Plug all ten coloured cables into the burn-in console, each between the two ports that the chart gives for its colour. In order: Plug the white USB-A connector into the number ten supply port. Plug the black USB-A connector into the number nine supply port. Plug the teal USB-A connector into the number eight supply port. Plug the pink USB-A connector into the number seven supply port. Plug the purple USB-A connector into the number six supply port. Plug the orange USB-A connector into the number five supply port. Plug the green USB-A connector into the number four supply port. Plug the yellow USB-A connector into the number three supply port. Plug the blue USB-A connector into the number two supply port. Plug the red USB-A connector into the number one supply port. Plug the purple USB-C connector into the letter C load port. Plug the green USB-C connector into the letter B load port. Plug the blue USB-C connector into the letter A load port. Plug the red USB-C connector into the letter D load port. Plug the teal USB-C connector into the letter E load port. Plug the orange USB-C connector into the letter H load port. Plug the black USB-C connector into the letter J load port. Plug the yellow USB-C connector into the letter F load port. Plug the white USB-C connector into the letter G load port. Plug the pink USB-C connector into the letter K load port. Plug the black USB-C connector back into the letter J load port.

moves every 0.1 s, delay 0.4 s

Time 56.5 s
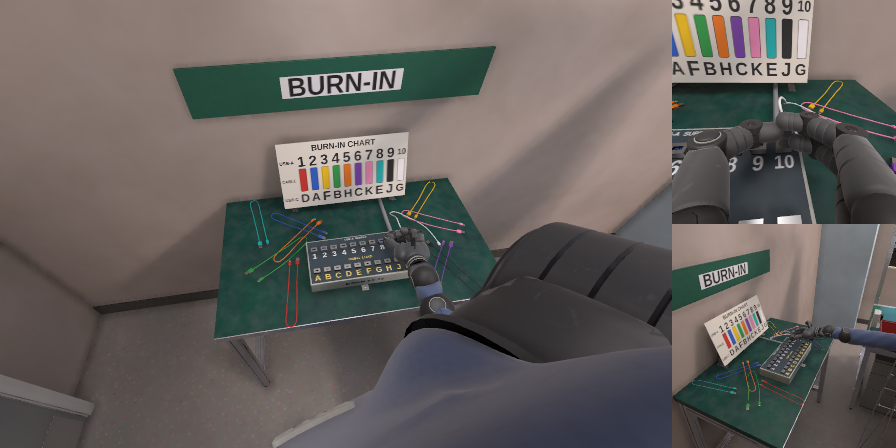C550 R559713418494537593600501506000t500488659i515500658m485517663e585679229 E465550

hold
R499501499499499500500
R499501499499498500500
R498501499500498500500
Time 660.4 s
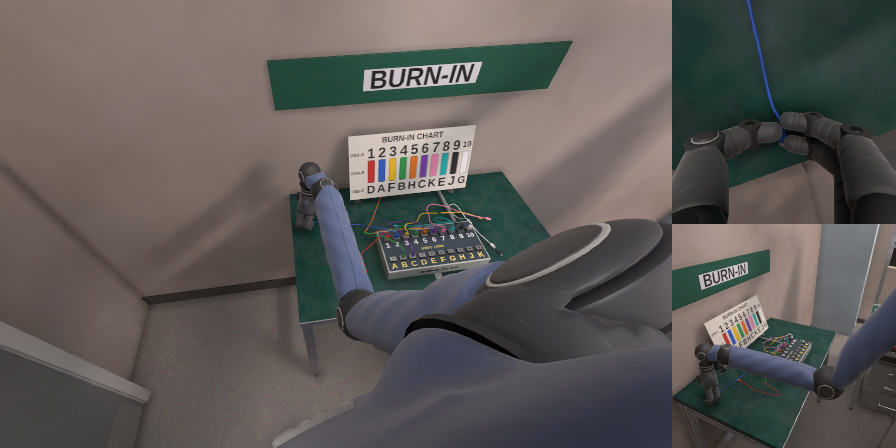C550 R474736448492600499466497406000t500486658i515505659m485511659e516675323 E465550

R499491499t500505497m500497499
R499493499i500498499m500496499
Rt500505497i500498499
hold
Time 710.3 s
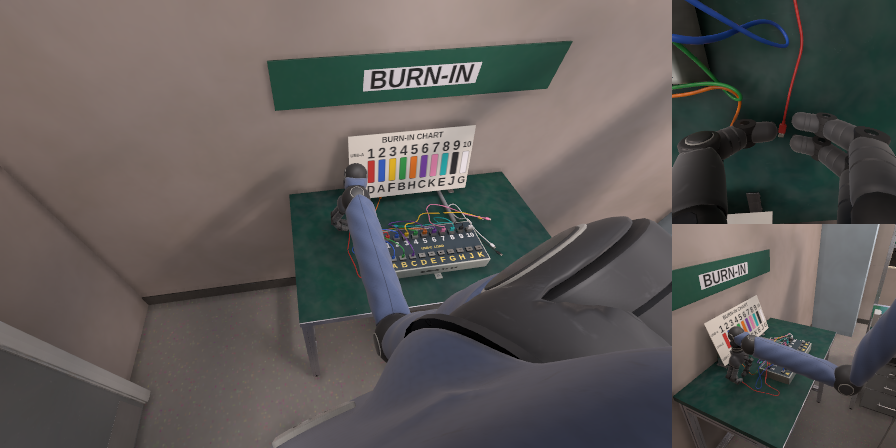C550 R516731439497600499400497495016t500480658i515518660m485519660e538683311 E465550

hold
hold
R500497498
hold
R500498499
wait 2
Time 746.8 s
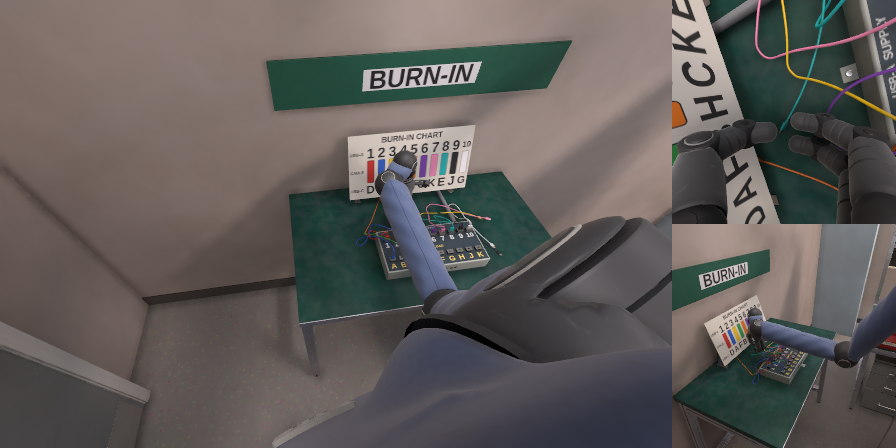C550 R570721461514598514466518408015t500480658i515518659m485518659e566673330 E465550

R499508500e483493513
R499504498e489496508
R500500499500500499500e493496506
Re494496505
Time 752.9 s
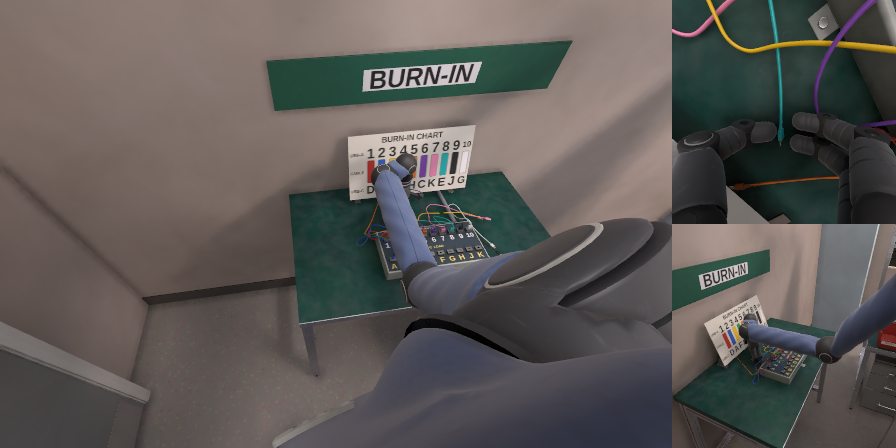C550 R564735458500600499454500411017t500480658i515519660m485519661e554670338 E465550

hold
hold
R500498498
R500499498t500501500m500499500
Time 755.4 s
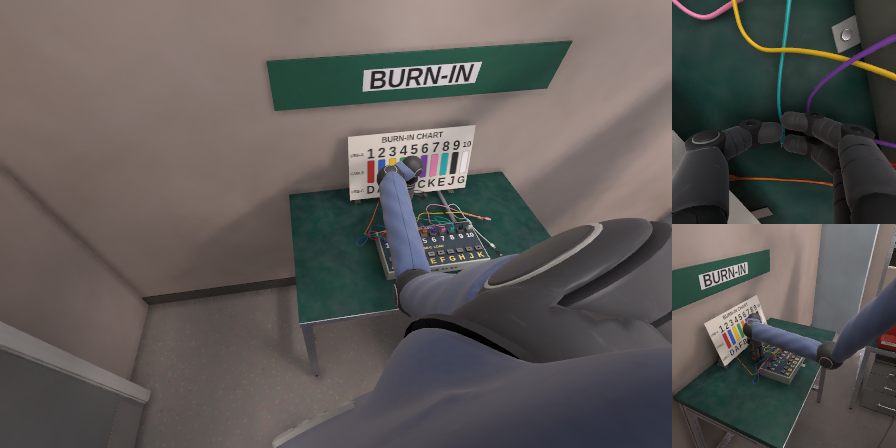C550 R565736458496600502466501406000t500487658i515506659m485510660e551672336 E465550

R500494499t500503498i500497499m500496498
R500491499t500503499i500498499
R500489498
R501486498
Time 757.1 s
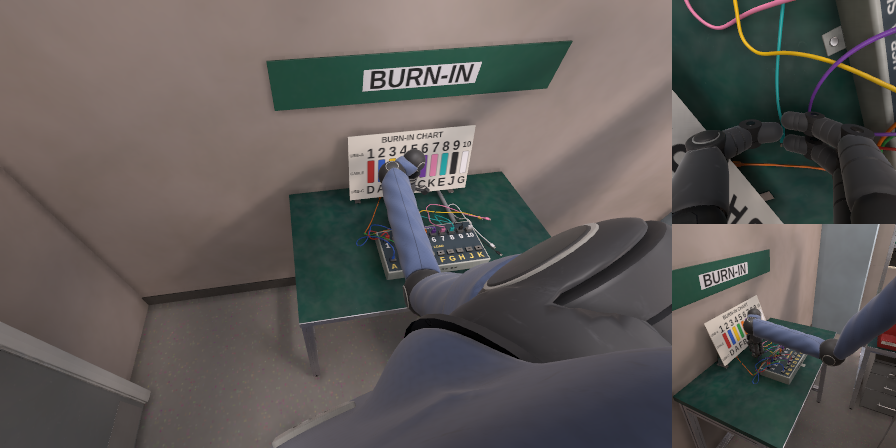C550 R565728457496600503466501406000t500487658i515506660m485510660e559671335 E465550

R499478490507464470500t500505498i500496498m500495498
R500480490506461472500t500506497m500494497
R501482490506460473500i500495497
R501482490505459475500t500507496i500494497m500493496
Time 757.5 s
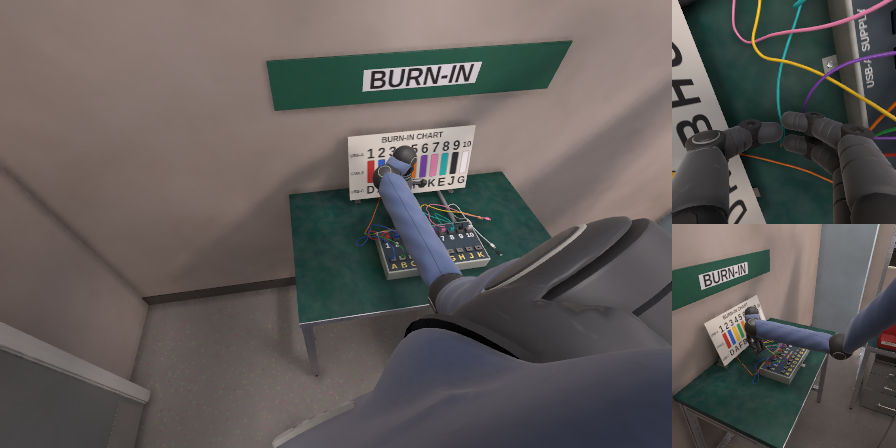C550 R566718455522597512495513401000t500487658i515506660m485510660e585668330 E465550

R501483490504460478500
R501485491504462481500
R502486491504464484500
R503487492503467487500e519516433
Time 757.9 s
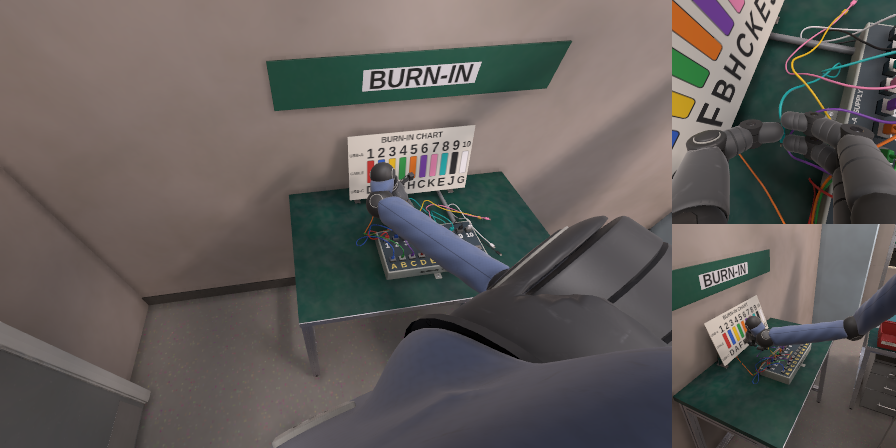C550 R567711452546579540555510417000t500488658i515505660m485510660e614655328 E465550

R504488492503469488500e520511434
R504488493503469490500e521504439
R505489493502469491500e524496446
R506489493502469492500e531484460
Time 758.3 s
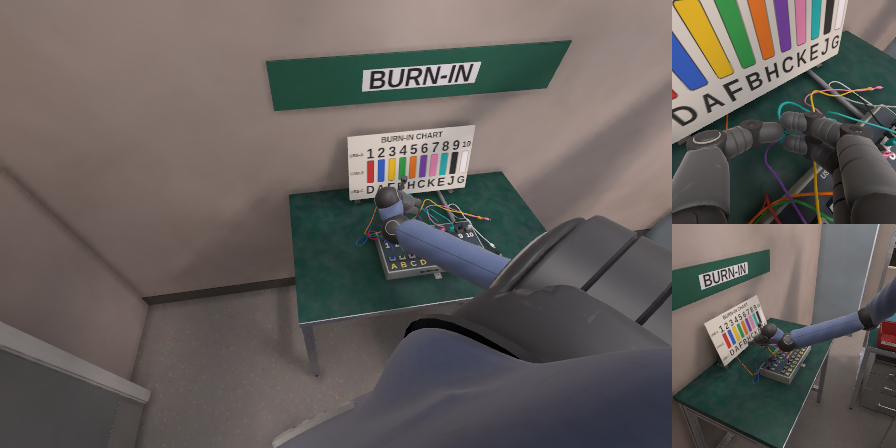C550 R567705449537565566590492458000t500488658i515505660m485510660e627655310 E465550

R506489492501467494500e540469473
R507488490500464495500e549451487
R509488489499461496500e553437501
R508489488498460498500e541446504
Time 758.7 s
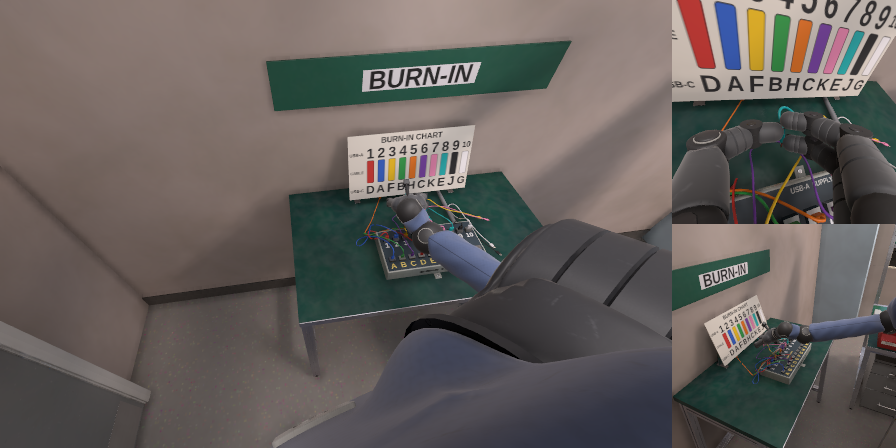C550 R568701447514560579597477500000t500488658i515505660m485510660e639652291 E465550

R508489488496460501500e520473500
R509489487496461503500e503495503
R510491485495463506500e505487518
R510492485494465509500
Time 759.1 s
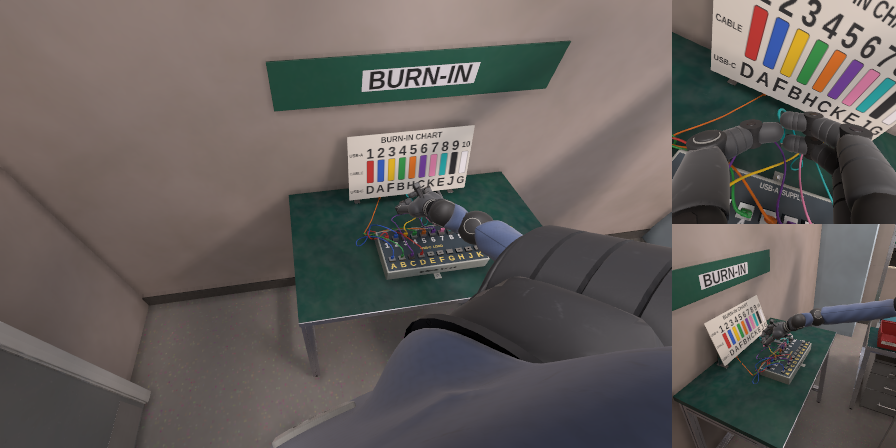C550 R569697444478560577582470548000t500488658i515505660m485510660e657630288 E465550

R511493484494467511500
R512495480494470515500
R512496478494473517500
R513497473496476519500
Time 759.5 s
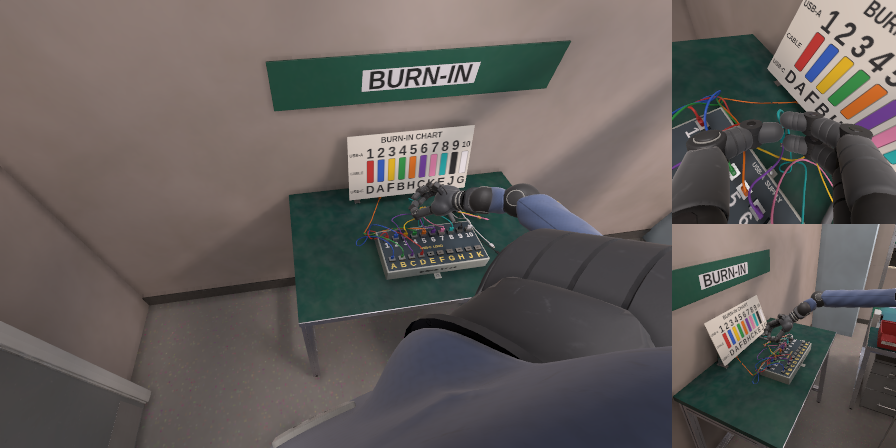C550 R572694437439562550546477585000t500488658i515505660m485509660e660624293 E465550

R515499466497480522500
R516504459498485523500
R515509456500491520500
R512517457500496515500
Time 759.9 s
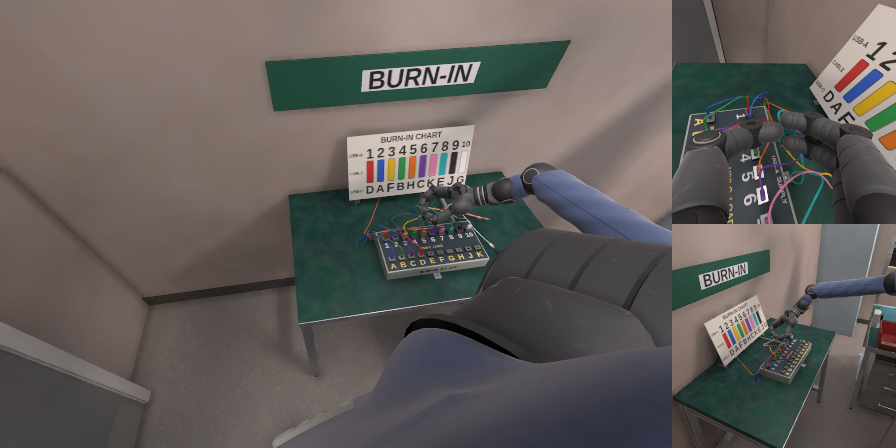C550 R575693427414548515511490599000t500488658i515505660m485509660e662611310 E465550

R507528466500498509500
R502534477m500493497
R499532488t500504498i500497498m500495498
R499526493m500496498
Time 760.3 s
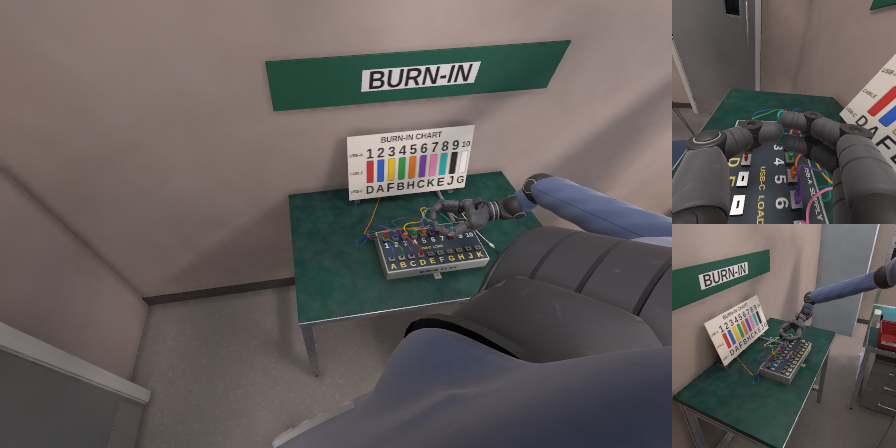C550 R581696410402521497496492600000t500488658i515505660m485509660e661610314 E465550

R499517496500499500500i500498499
R499509497
Rt500503498m500496498
hold
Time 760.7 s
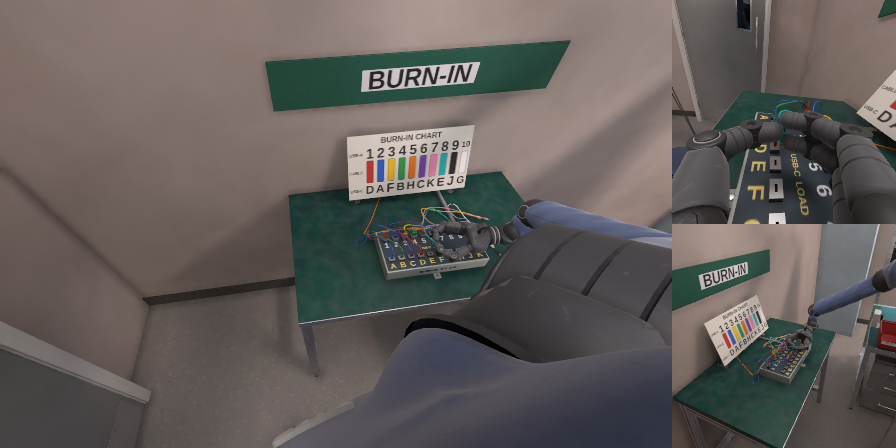C550 R583710402401515496495491599000t500488658i515505660m485509660e657614319 E465550

hold
hold
R499498498
hold
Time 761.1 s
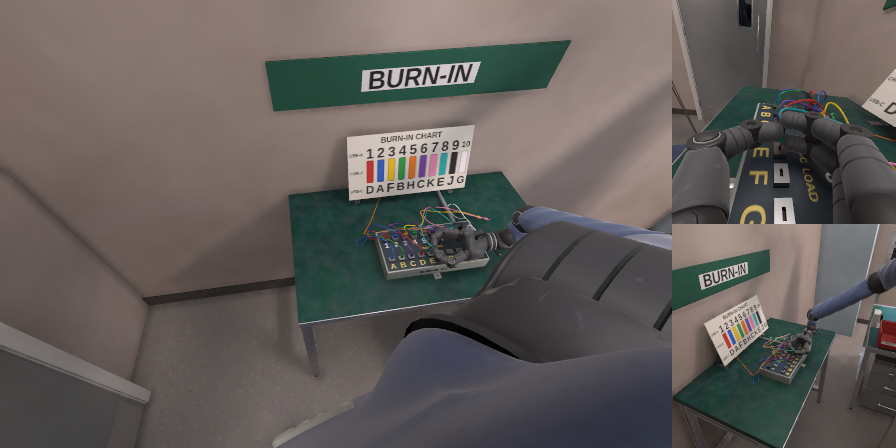C550 R583714401401515496494492599000t500487659i515505660m485510660e656615321 E465550

hold
R498498498
hold
hold
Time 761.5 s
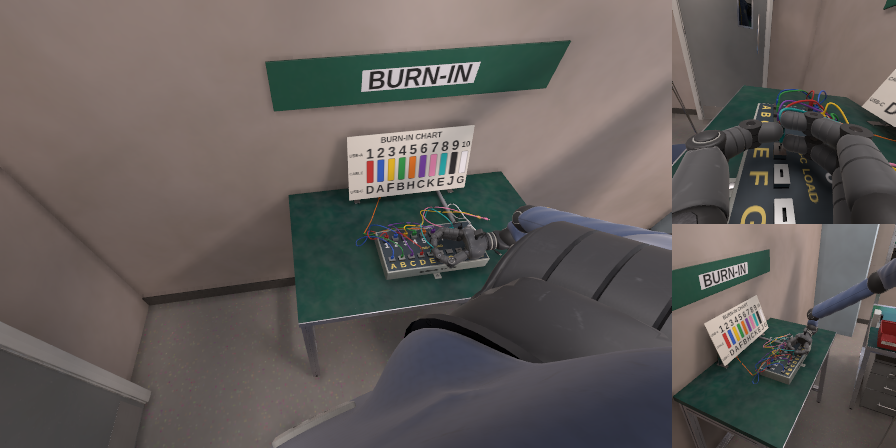C550 R583714401401515496494492599000t500487658i515505660m485509660e656615321 E465550

hold
R500499497502500499500
R500500497504498499500
R500501497504498499500
R500500499503499499500
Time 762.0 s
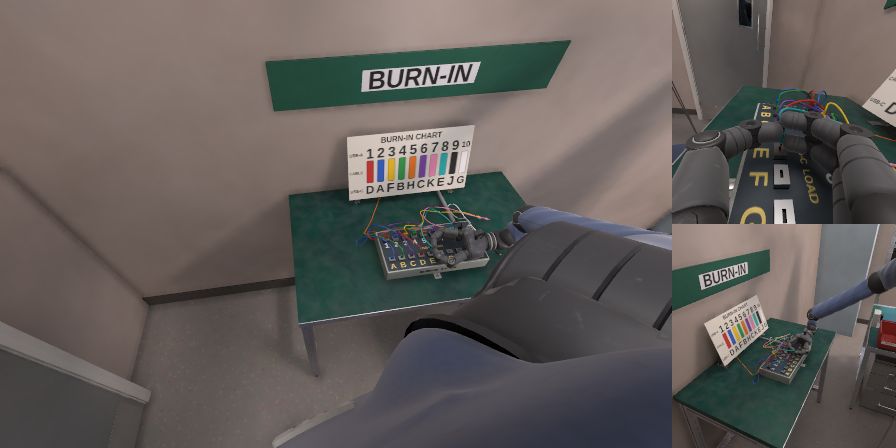C550 R583714401401515496494492599000t500487658i515505660m485509660e656615321 E465550

R499500497
R499499497
R499499497
R499499498
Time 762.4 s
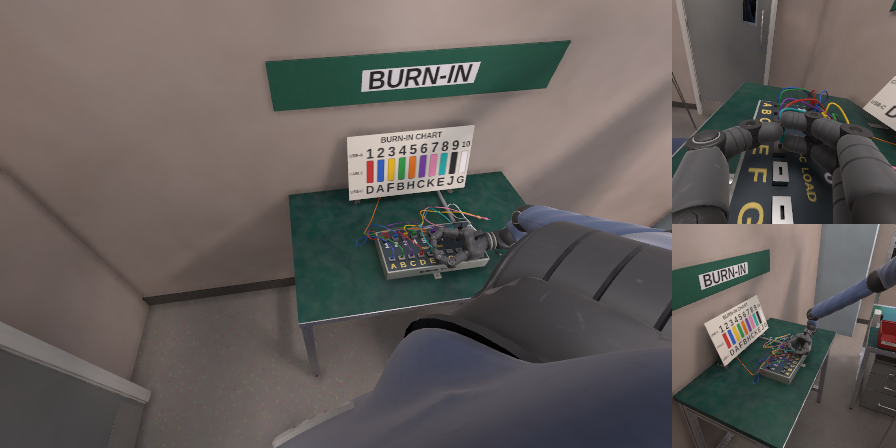C550 R583715401402517494492487599000t500487658i515505660m485509660e656613322 E465550

R498499498
R498499498
hold
hold
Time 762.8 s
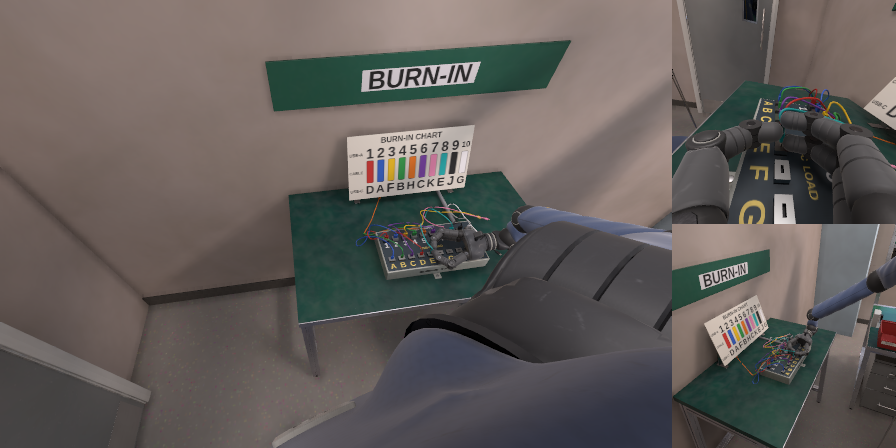C550 R583716401402517494492486599000t500487658i515505660m485509660e656614322 E465550

hold
R499498498502500501500
R499499497504500501500
R499499497505500501500
R499498497506500501500
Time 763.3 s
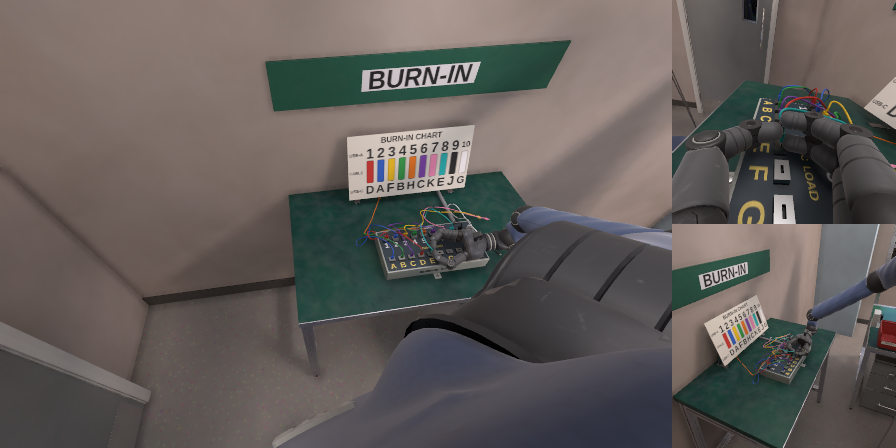C550 R583716401402517494492487599000t500487658i515505660m485509660e656614322 E465550

R499498497507500501500
R499499497507500501500
R499499498507501501500
R499499498506501501500
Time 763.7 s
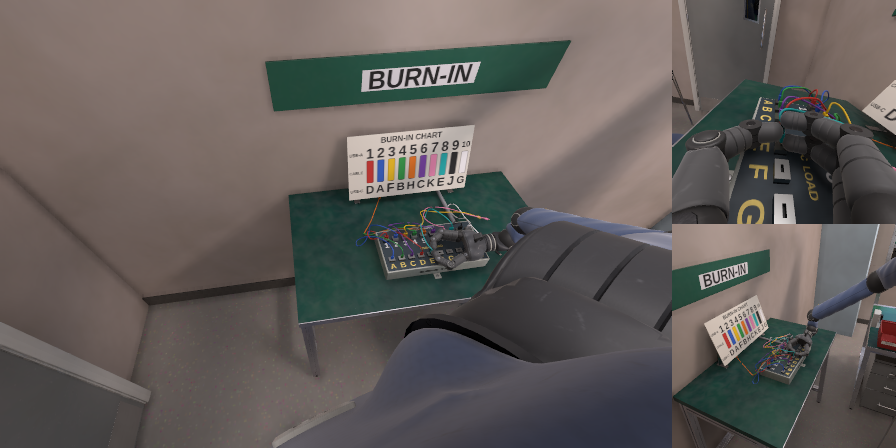C550 R583716401401516495492481598000t500487658i515505660m485509660e656614321 E465550

R499499497505500501500
R499499498505500501500t500504498
Rm500496498
Rt500505498i500496498
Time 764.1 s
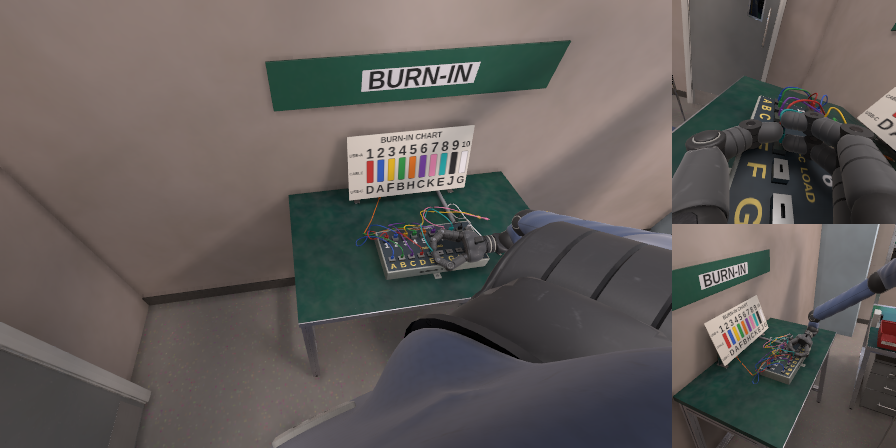C550 R583717401401515497493471595000t500487658i515506660m485509660e656615319 E465550

Rt500506497i500495497m500495497
hold
Rt500507496i500494496m500494497
R499499499500499499500
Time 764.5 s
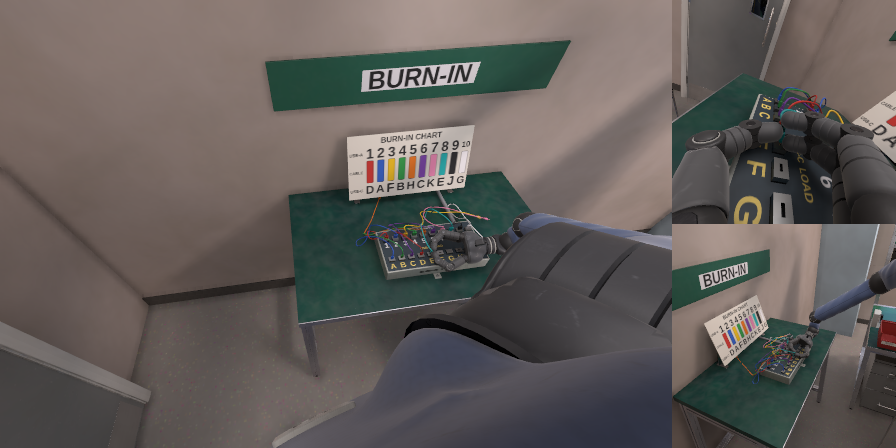C550 R583717401401514498493466594000t500487658i515506660m485509660e657615319 E465550

R499499499501498498500
R499499500502498498500t500507496i500494497
R499500500502498499500m500494497
R500500499502498499500
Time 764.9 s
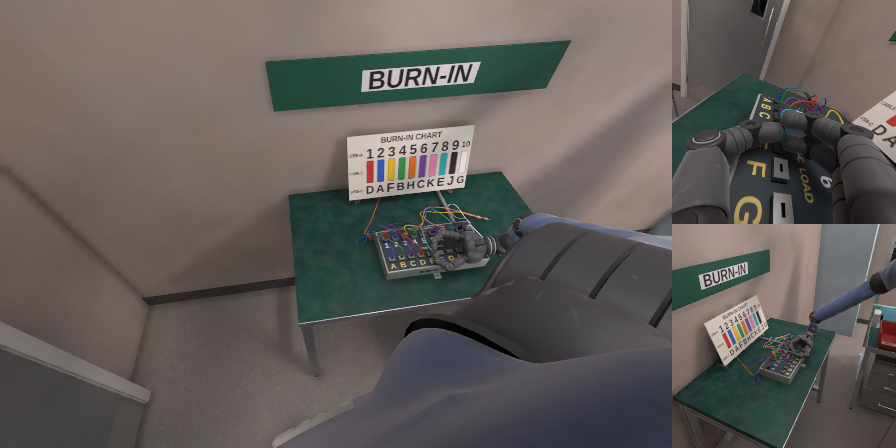C550 R583717401401514498493466594000t500488658i515506660m485509660e656615320 E465550

R500499499502498499500
hold
hold
hold
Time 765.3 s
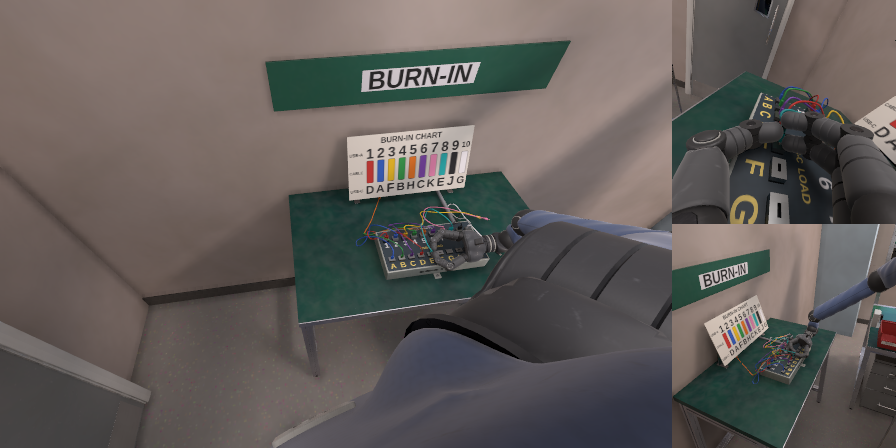C550 R583717401401516495489464593000t500487658i515506660m485508660e656612323 E465550

hold
hold
hold
hold
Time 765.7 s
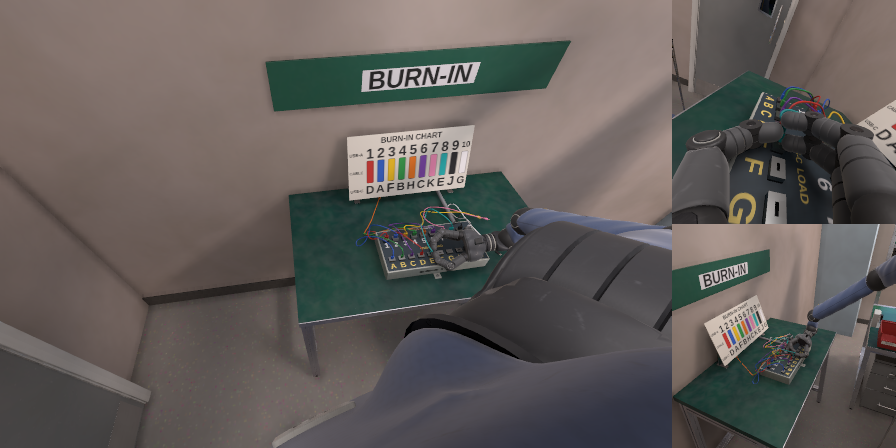C550 R583717401402517494488464592000t500487658i515506660m485508660e656612323 E465550

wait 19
Rt500509495i500492496m500493496
Rt500511494i500491495m500491495
R499498499t500507495i500496496m500495496
Rt500500499i500505499m500503499
Rt500494500i500511500m500508500
Ri500511500m500509500
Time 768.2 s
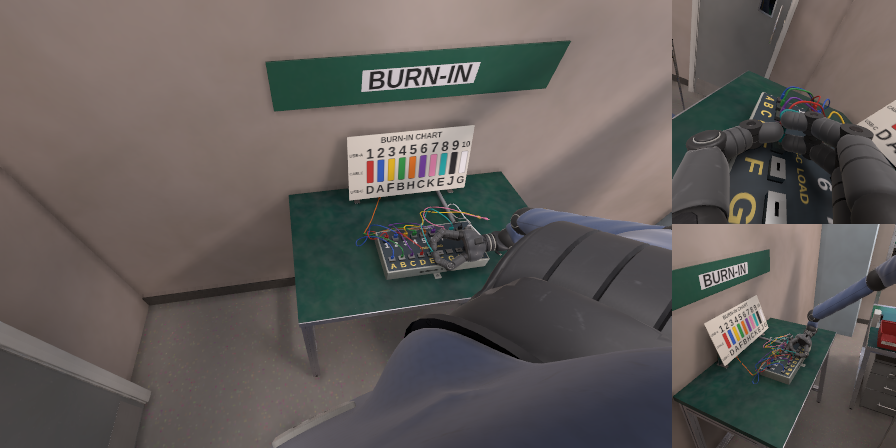C550 R583717401402517494488464592000t500488659i515505660m485508660e656612323 E465550

Rt500494501i500509501m500507501
Rt500498500i500505500
Ri500501500m500501500
Ri500499500
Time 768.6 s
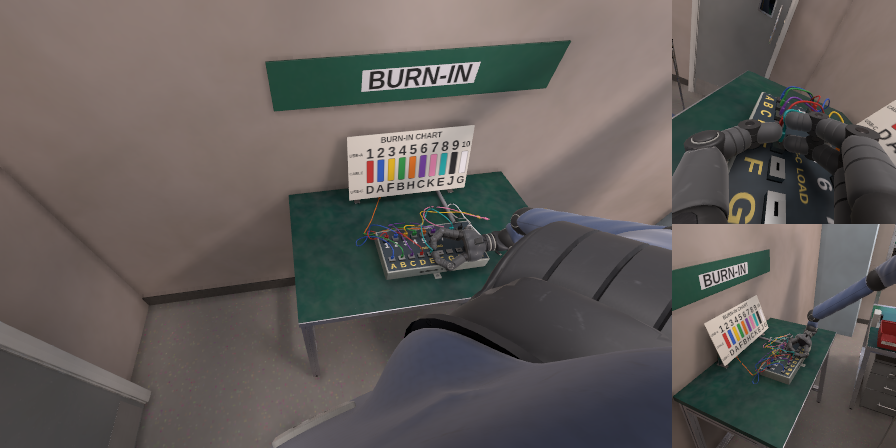C550 R583717401402517494488463592008t500483658i515514660m485514660e656612323 E465550

hold
R499498498500499500500
hold
hold
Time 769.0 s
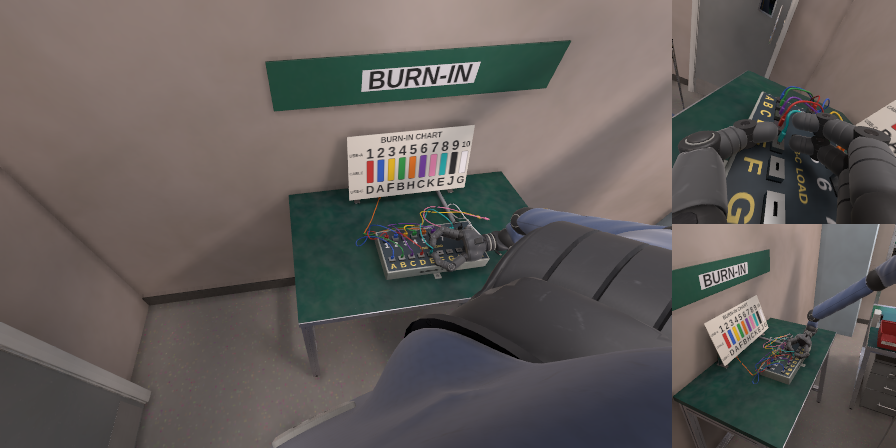C550 R583717401402517494488463592014t500481658i515518660m485517660e656612323 E465550

R502497498
R506495498500501499500
R511491497500501495500
R513489495499502491500
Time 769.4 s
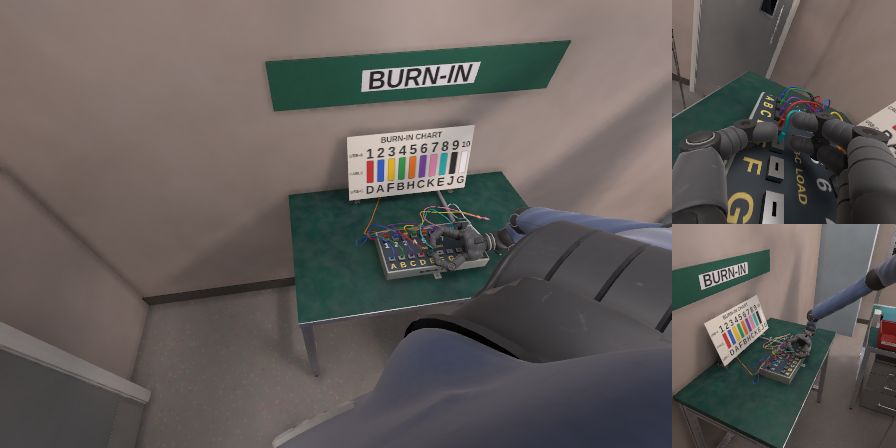C550 R583717401402517493487463592014t500481658i515517660m485517660e656611324 E465550

R509488494496504490500e514495475
R505491493494507489500e512507465
R504492493494508489500e510509463
R504492493493508489500
